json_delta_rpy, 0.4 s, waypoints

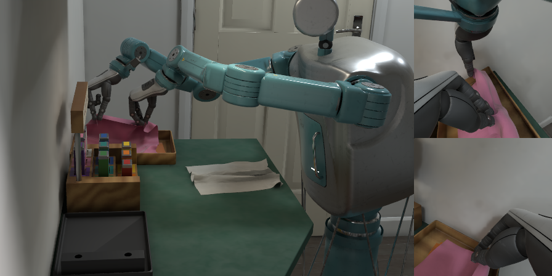R 759 -151 898, 5 37 -93, 100 -7 3, 0, tips 15 40 125, 16 53 126, 6 45 63. L 631 -141 886, 0 -25 -97, -100 2 -1, 0, tips 14 -38 125, 20 -49 125, 5 -47 126. Base. Camera 802 1559 1416, -20 -93 -32, -98 20 4

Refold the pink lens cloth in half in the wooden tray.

{"right": {"position": {"x": 1.6, "y": 18.0, "z": 2.0}, "thumb": {"thumb_x": 0.2, "thumb_y": 12.2, "thumb_z": -4.0}, "index": {"index_x": 2.0, "index_y": -11.7, "index_z": -3.9}, "middle": {"middle_x": 0.0, "middle_y": -0.1, "middle_z": 0.3}}, "left": {"position": {"x": 1.2, "y": 16.1, "z": 2.0}, "rotation": {"roll": 0.0, "pitch": 0.1, "yaw": 0.5}, "thumb": {"thumb_x": 3.8, "thumb_y": -22.6, "thumb_z": -8.7}, "index": {"index_x": -1.1, "index_y": 15.3, "index_z": -6.5}, "middle": {"middle_x": -0.1, "middle_y": 7.1, "middle_z": -4.0}}, "base": {"forward": 0.1, "left": -0.2, "turn_left": 0.0}}
